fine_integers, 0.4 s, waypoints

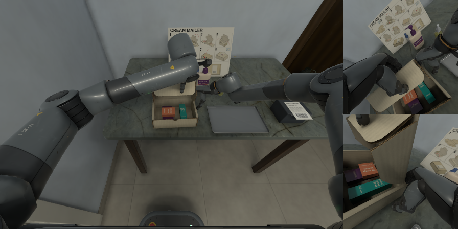R 663 -118 791, -17 31 -94, 79 61 6, 55, tips 17 11 123, 27 83 125, 6 82 125, -16 83 121. L 627 -44 936, -10 1 -100, -100 0 10, 39, tips 17 -20 124, 26 -76 125, 6 -75 124, -15 -76 121. Base. Head 0 50. Camera 127 0 1331, 64 0 -77, 0 -100 0
66316,-11813,79104,-12318,-25509,-2945,5543,1693,1074,12330,2687,8320,12468,560,8213,12484,-1578,8254,12111,62669,-4372,93559,21724,-21741,-1129,3925,1695,-1955,12393,2613,-7550,12488,560,-7511,12434,-1514,-7554,12106,0,0,0,17,8713

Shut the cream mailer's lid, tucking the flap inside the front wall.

66282,-11762,79068,-12269,-25505,-2940,5449,1655,1038,12328,2687,8121,12468,560,8230,12487,-1586,8271,12113,62694,-4368,93414,21728,-21755,-1149,3884,1707,-2005,12350,2602,-7463,12485,560,-7517,12430,-1560,-7555,12103,6,0,3,17,8687
